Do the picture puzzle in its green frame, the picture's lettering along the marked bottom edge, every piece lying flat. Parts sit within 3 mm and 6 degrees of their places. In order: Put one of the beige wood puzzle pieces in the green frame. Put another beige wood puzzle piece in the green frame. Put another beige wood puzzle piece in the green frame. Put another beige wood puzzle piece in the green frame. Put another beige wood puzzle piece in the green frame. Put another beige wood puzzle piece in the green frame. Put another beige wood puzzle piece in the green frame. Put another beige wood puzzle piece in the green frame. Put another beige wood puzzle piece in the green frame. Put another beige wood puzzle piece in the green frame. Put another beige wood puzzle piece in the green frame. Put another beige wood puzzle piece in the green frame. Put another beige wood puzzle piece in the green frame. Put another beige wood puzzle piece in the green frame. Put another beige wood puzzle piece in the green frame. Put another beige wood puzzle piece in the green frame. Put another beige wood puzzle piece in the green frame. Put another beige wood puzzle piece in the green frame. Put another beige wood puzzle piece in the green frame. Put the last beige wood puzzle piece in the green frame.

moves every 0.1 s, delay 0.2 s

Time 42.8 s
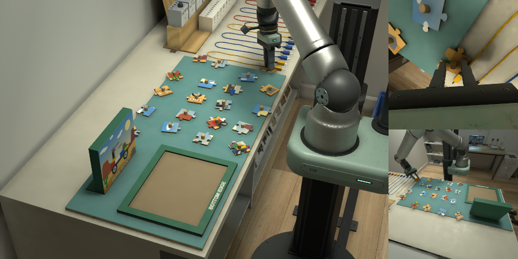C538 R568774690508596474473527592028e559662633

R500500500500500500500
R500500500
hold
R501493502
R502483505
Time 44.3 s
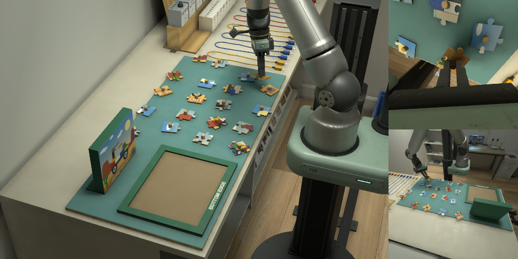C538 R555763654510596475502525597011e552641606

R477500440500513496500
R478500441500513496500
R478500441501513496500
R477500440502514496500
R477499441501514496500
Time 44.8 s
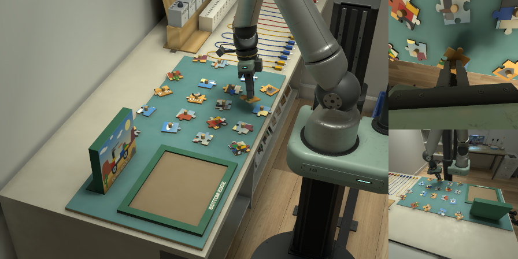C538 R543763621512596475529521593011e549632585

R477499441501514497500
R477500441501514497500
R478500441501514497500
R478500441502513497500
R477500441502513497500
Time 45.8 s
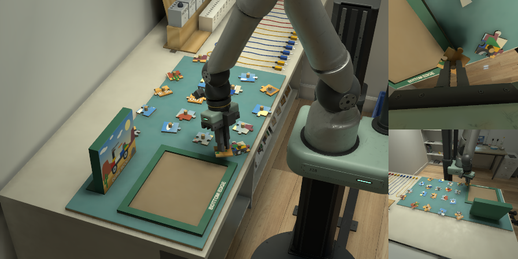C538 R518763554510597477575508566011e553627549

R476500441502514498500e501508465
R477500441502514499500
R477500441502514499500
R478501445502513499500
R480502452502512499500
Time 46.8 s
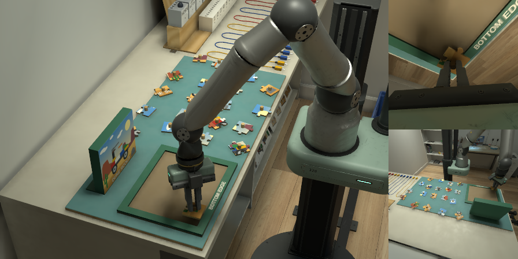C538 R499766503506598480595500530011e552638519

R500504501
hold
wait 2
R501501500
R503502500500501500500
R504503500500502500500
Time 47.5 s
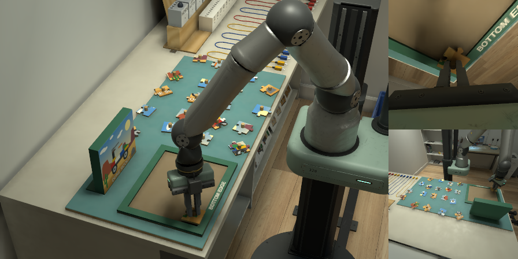C538 R499768503506598480596500529011e551639518

R503503500
R501504500
R500504500
R500504500
R500505499
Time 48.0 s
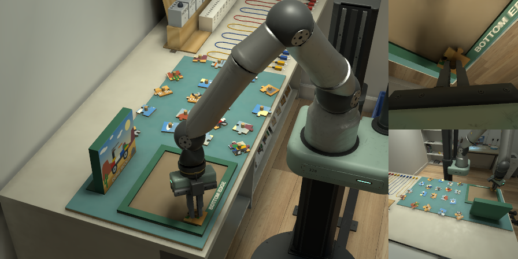C538 R500770503506598480596500527011e550640518

R500500500
hold
hold
hold
hold
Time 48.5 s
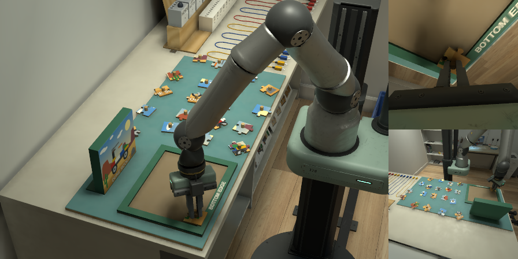C538 R500770503506598480596500528011e550640518

hold
R500498499
R500497499
R500498500
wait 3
R500500500501501501500
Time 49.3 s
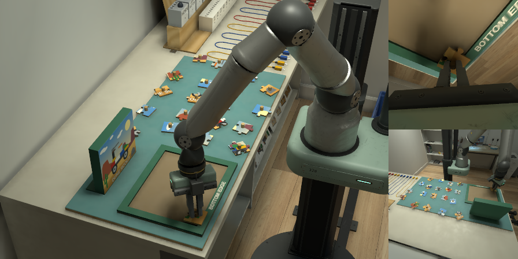C538 R500769502506598480596500528011e551639518

R500501500502501502500
R500503499501500501500
R500504500
R500503500
R500504500
R500500500
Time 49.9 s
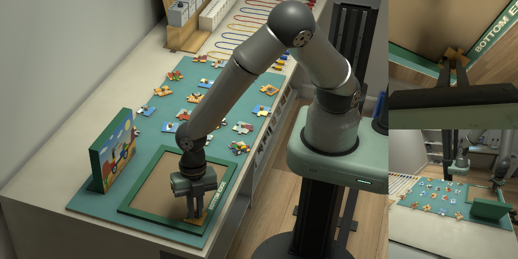C538 R500770502504598481596501527011e551640517

hold
hold
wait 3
R500499500
R500497500
hold
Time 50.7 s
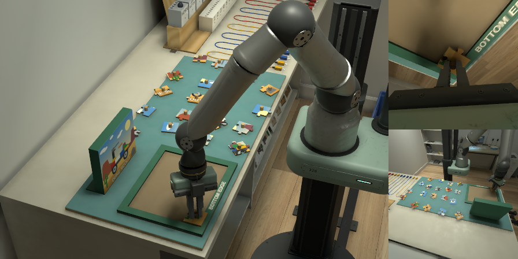C538 R500770502504598481596501527011e551640517

hold
hold
hold
R500501501
R500502501
R500502501
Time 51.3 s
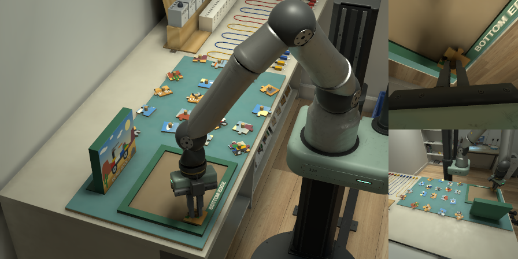C538 R500770503504598481596501527011e552639518

R500503500
R500504500
R500505500
R500500500
hold
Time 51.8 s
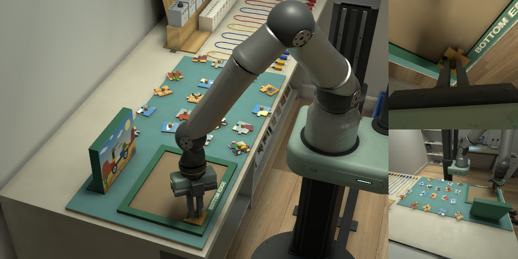C538 R500770503504598481596501527011e551640517

hold
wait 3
R500499500
R500497500
hold
hold
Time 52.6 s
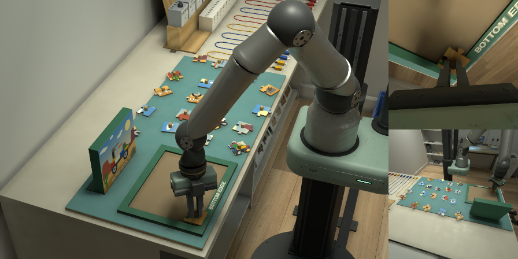C538 R500770503504598481596501527011e552639518

hold
R500500500500499500500
R501501499501499501500
R501502499
R500502500
R500503501
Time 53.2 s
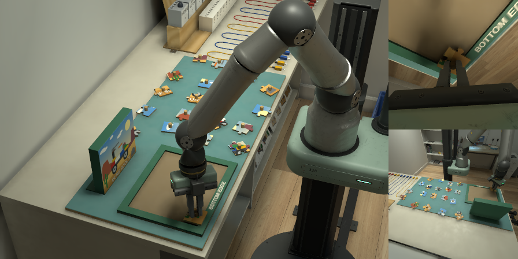C538 R501770502504598482596502528011e552639517

R500504500
R500505500
R500500500
hold
hold
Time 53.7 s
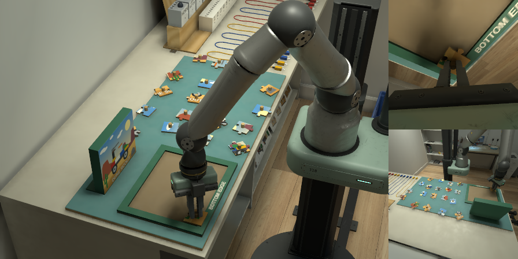C538 R500770503504598482596501528011e552640517

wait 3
R500499500
R500498500
R500498500
hold
hold
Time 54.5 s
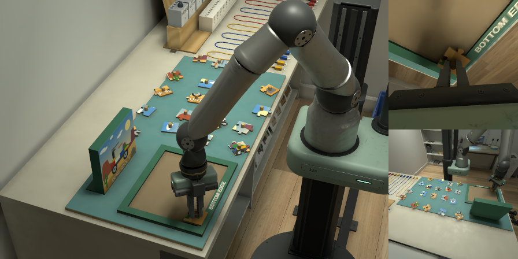C538 R500770503503598482596502528011e552639517

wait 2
R499501499500499500500
R499502499
R500503500
R500503500
R500504500
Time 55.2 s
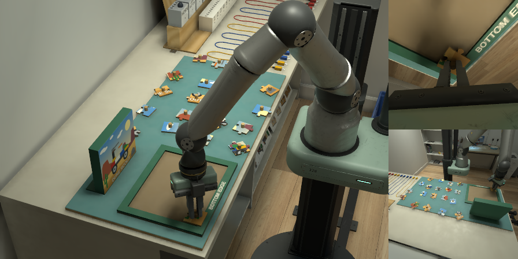C538 R500770502504598482596502529011e552640517

R500506500
R500500500
hold
hold
hold
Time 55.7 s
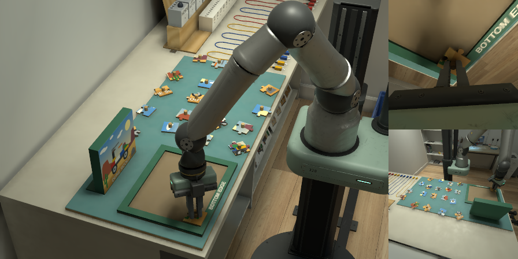C538 R500770502504598482596502529011e552640517

hold
hold
R500499500
R500497500
hold
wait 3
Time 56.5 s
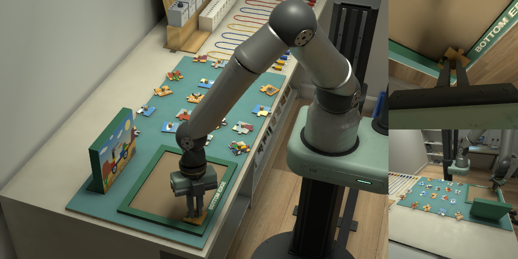C538 R500769502504598482596502529011e552639517

R501501500500499500500
R501502499500498500500
R501502499
R500503500
R500504500
R500505500
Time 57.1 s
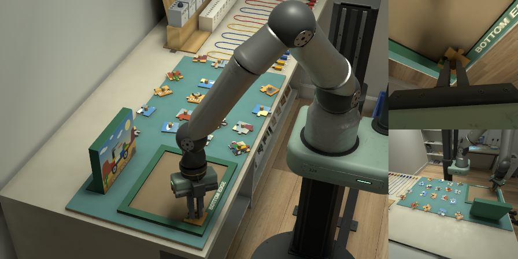C538 R501770502504598482595502530011e552640517

R500500500
hold
hold
hold
hold
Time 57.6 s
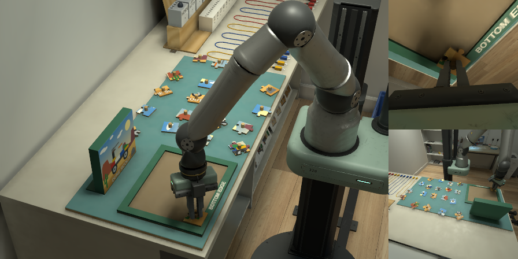C538 R500770502504598482595502530011e552640517

hold
R500499500
R500498500
R500498500
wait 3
R500500501500499500500
R500501501500498500500
R500502500
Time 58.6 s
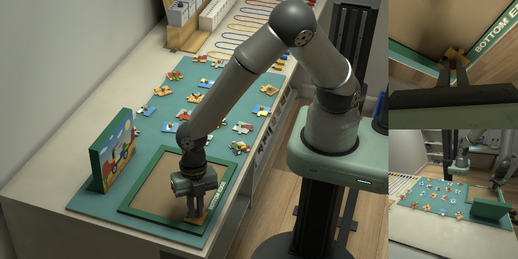C538 R500770502504598482595502531011e552639517

R500503500
R500503500
R500504500
R500500500
hold
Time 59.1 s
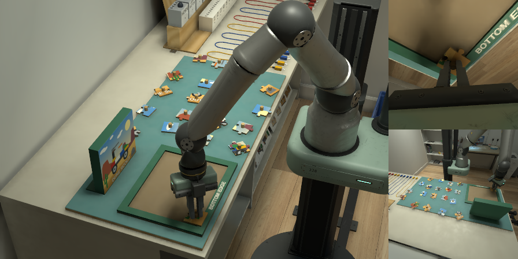C538 R500770503504598482595501532011e551640517

hold
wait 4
R500499500
R500498500
R500498500
hold
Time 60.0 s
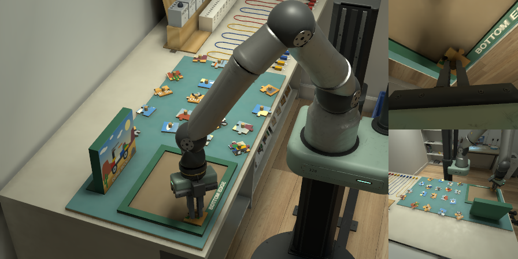C538 R500770503504598482595502532011e552639517

hold
hold
R498500501500499500500
R496500502
R495501502
R495501502
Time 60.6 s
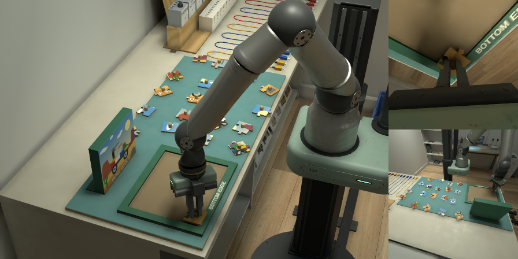C538 R500770503504598482594502533011e551640518

R496501502
R497502501
R499503500
R500503500
R500503500
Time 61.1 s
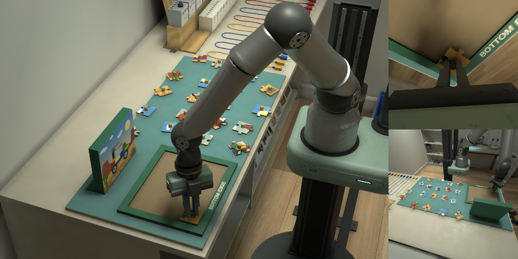C538 R498771504504598482594502533011e550641517

R500504500
R500503500
hold
hold
R501501500500499500500
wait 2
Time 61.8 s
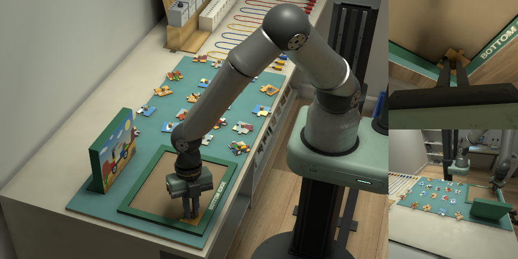C538 R498772504505598482594502533011e549641517

hold
R501502500500500500517
hold
hold
hold
R501497500
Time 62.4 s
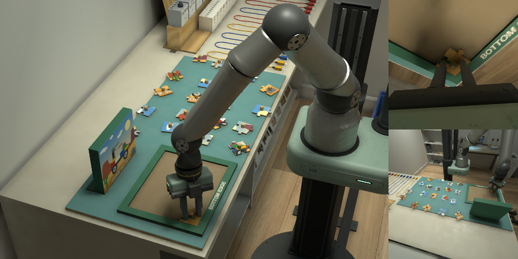C538 R498772504505598483594502534028e549641517

R501490500
R500485503
R499484509500501500500
R497486520501502500500
R497490533501504500500
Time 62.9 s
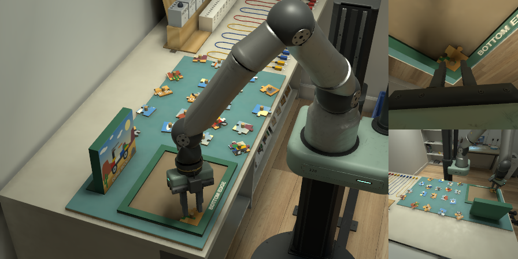C538 R498766505504598482594502533028e552638519

R496495545501506501500
R495498554501506501500
R494500559502507500500
R494501560502507500500
R494500559502507500500
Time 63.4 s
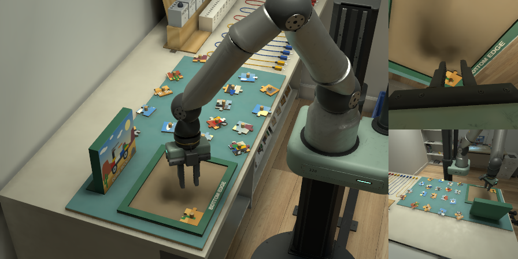C538 R495764531502599484597502523028e549635530

R495500560502507500500
R495500560502507500500
R495500560502507500500
R494500560502507500500
R494500560502507500500
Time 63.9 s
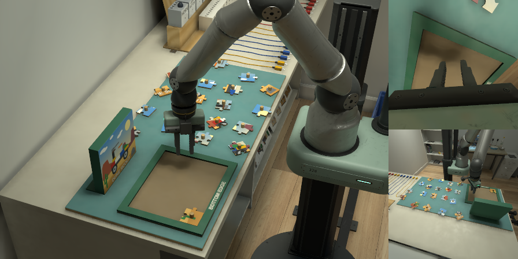C538 R492764565500599487600502509028e542636542

R494501560502507500500
R494500560502507500500
R495500560502507500500
R495500560502508500500
R495500560503508500500
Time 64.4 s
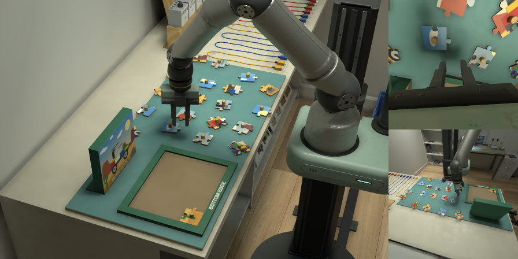C538 R488764599498600491600501496028e532642555

R495500559503507499500
R495500560502507499500
R494501560502507500500
R495500559502507500500
R495500560502507500500
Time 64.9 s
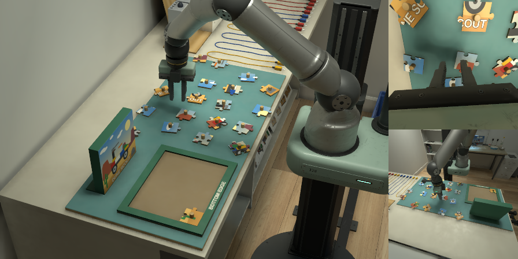C538 R485764632499600495598501482028e522652572

R495500560502507500500
R495500560502507499500
R495501557502507499500
R496502551502506500500
R497503540502505500500
